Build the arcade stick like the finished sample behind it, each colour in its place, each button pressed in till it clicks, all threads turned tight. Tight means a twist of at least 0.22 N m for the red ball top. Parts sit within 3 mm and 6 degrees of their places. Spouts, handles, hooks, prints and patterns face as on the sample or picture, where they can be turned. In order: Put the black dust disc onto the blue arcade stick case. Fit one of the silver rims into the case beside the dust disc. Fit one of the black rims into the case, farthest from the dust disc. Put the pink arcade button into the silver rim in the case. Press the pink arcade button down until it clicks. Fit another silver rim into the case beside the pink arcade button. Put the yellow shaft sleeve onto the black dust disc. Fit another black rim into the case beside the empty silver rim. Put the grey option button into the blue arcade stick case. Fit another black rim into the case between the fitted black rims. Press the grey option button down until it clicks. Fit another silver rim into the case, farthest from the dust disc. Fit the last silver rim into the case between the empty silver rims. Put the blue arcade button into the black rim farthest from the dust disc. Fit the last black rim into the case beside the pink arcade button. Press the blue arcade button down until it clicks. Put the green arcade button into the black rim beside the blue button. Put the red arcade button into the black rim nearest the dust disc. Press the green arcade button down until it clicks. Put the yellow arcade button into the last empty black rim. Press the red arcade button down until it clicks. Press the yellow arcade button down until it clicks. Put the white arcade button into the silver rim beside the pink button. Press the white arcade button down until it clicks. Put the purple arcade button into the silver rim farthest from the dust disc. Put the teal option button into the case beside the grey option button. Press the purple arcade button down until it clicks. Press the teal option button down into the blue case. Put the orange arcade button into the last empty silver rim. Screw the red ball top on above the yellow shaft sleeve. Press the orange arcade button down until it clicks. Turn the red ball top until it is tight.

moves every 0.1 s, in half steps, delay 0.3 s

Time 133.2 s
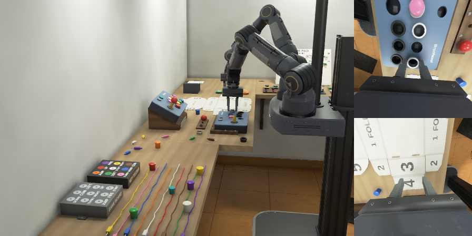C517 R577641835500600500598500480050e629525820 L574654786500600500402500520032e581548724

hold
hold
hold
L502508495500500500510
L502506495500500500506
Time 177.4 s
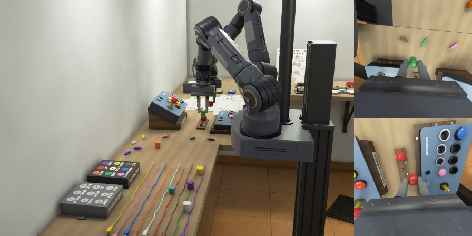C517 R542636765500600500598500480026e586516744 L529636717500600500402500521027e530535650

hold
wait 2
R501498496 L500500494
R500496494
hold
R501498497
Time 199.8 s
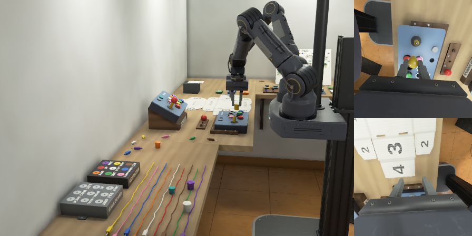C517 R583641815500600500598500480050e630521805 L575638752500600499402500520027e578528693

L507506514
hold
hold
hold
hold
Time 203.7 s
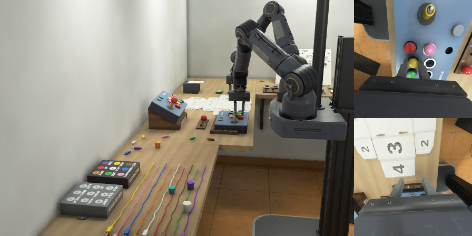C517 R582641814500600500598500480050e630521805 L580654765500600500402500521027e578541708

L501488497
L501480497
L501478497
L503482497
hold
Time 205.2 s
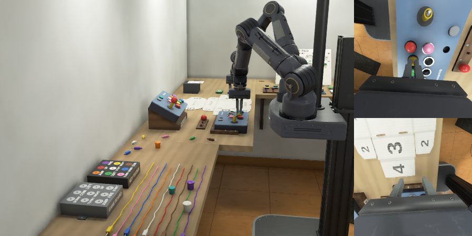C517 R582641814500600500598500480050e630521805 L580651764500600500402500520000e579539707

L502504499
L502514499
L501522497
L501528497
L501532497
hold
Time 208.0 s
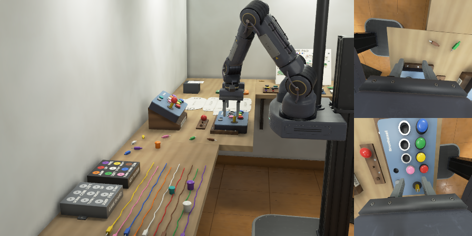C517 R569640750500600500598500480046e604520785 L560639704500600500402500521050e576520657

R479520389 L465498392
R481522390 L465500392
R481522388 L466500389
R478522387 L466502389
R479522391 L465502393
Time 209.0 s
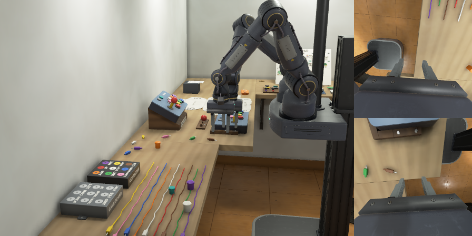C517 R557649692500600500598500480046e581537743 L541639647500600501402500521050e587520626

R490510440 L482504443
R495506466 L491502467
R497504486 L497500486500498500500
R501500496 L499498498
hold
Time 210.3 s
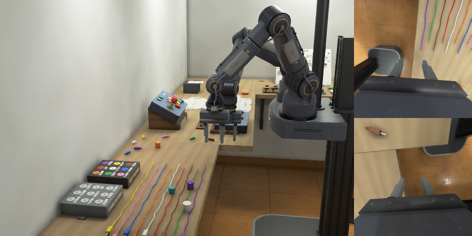C517 R552655666500600500598500480046e578550724 L533641623500600501402500520050e586525617

hold
B500501500
B501506500
B502513500
B503521500
B504529500
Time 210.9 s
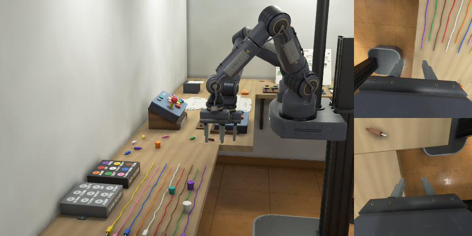C517 R552654666500600500598500480046e578550725 L533641623500600501402500520050e586525618

L502498499 B505536500
B507544500
B508550501
B508555501
B509561501
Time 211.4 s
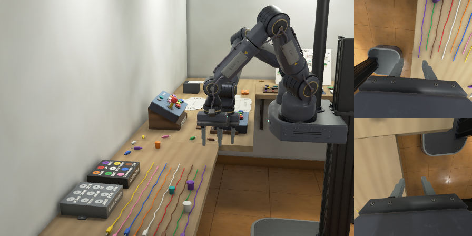C517 R548654655500600500598500480046e574550713 L529641612500600500402500520050e582525606

B509564500
B510568500
B510570501
B511574501
B511574501
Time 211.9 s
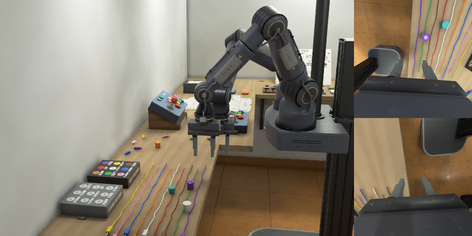C517 R538654627500600500598500480046e564550685 L519641583500600501402500520050e572525578

B511574500
B511572501
B511571501
B511570501
B510566500
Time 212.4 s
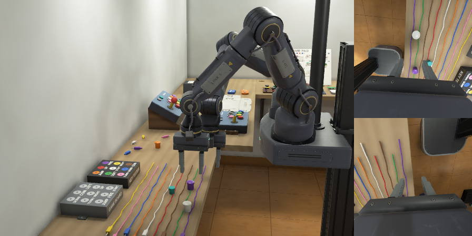C517 R525655591500600500598500480046e551550649 L506641547500600501402500519050e559525542

B509563500
B508556500
B507551501
B507544501
B506539500
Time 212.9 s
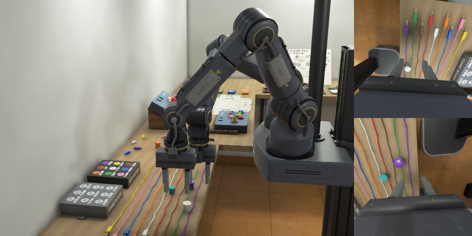C517 R513655557500600500598500480046e539550616 L494641513500600501402500519050e547525509

B505532500
B503524500
R503498503 B502516500
hold
hold
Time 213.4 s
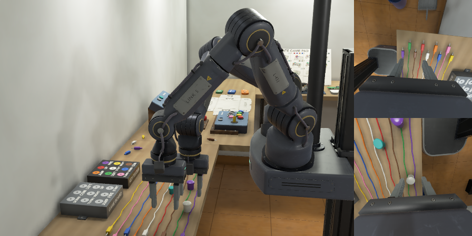C517 R505655536500600500598500481046e531549594 L487641492500600501402500519050e540524487

hold
hold
hold
hold
hold
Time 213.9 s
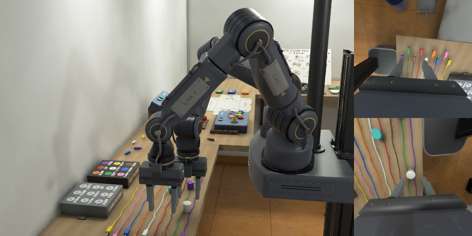C517 R504654532500600500598500480046e530549590 L486641489500600500402500519050e539524483

hold
R498506507
R496516512500502500500
R496528514
R499534509
R501528504
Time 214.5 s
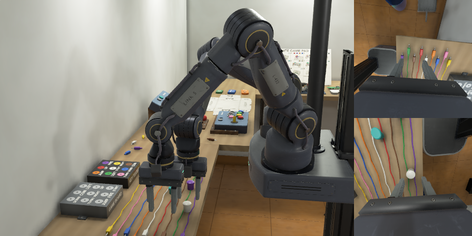C517 R504655532500600500598500481046e529550590 L485641488500600501402500519050e539525483

R501516502
hold
hold
R503498501500500500460
R503498501500500500460
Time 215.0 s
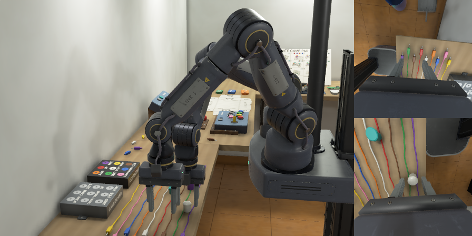C517 R503662534500600500598500480046e528554590 L485641488500600501402500519050e539525483

R503498501498500501460
hold
R503498501500500500469
hold
hold
hold
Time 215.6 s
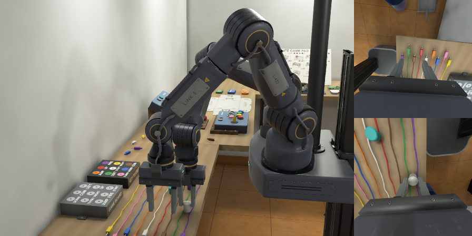C517 R503662534500600500598500480027e528554590 L485641488500600501402500519050e539525483

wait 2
R501484502 L503498516500500500492
R501470504 L505498534
R504454511 L507498563
R511450526 L508500586498500501500
R516456554 L511502606
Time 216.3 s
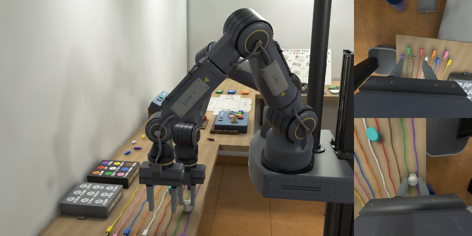C517 R503660534500600500598500480026e528553590 L486641490500600501402500519050e539524484

R524474581 L512506614
R529484598 L511510617
R533486607 L511514617500502500500
R533486614 L513518616
R533488614 L510520615
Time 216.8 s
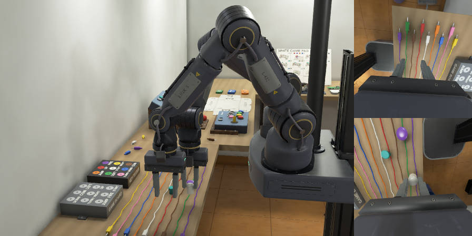C517 R506651546500600500598500480026e530542599 L488642514500600500402500519042e534523492

R535488613 L510524615
R534488611 L511526611
R534488611 L510528609
R533490609 L509528600
R532490612 L510524583
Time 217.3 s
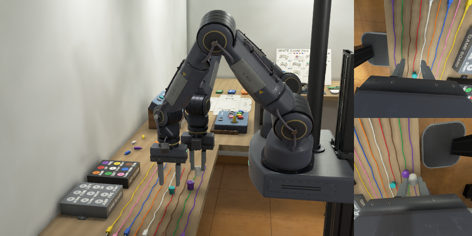C517 R515648575500600500598500480026e536530619 L490648544500600499402500520042e523526508

R532490612 L508520561
R534490611 L504510535
R533490609 L501504516
R534492611 L502500506
R532492612
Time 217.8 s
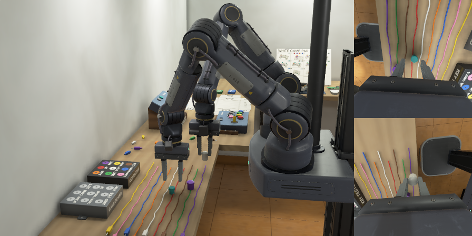C517 R523645604500600500598500480026e547522638 L492654565500600499402500520042e515532525

R531492610
R531492610
R533494609
R533494609
R533494607
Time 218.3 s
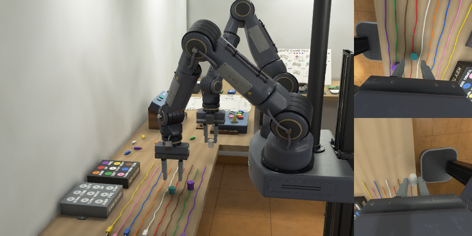C517 R531643632500600499598500480026e563518655 L492655566500600500402500520042e515532527

R531494608
R531494608
R533496607
R534496611
R533496607
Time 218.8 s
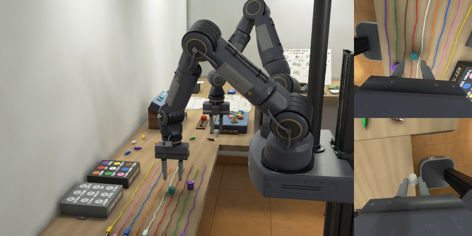C517 R539642661500600499598500479026e579517664 L492655566500600500402500520042e515532527

R531494608
R531496610
R531496610
R534496611
R533494609
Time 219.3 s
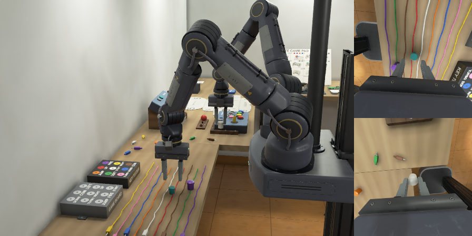C517 R547641690500600500598500479026e588518669 L492655566500600500402500520042e515532527

R533496609
R531496608
R533496607
R533494607
R533496607
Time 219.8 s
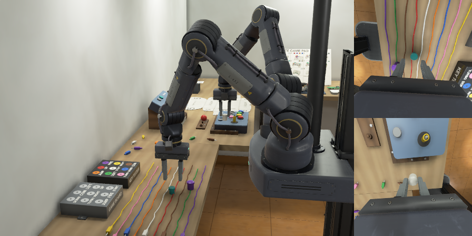C517 R556641719500600499598500480026e591524677 L492655567500600500402500520042e515532527

R531500610
R530504606
R531506603
R529508596
R525506578
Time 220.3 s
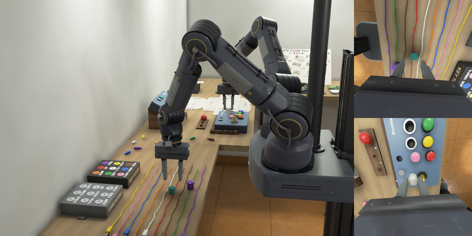C517 R564641747500600499598500480026e593536688 L492655567500600500402500520042e515532527

R518504557
R512500534
R505500515
hold
R502498499
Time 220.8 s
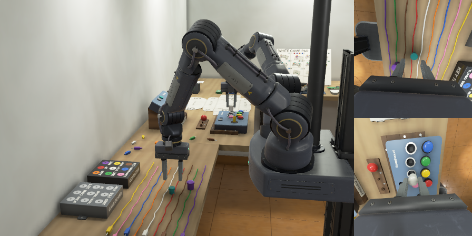C517 R570643768500600500598500480026e592553699 L492655567500600500402500520042e515532527

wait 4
R501496496 L501500496
R500496494 L500500494
hold
hold
hold
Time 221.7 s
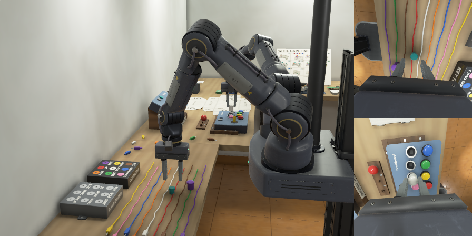C517 R570643769500600500598500480026e592555700 L492655566500600500402500520042e515532527

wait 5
L501510496
L498522494503502501500
L498534494
L498536494500500500500
L499528498
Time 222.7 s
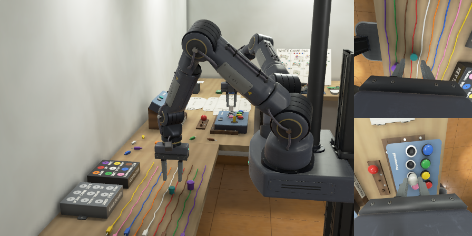C517 R570643769500600500598500480026e592555699 L492655566500600500402500520042e514533527

L499514498
hold
L501500497
hold
L502498499500500500460
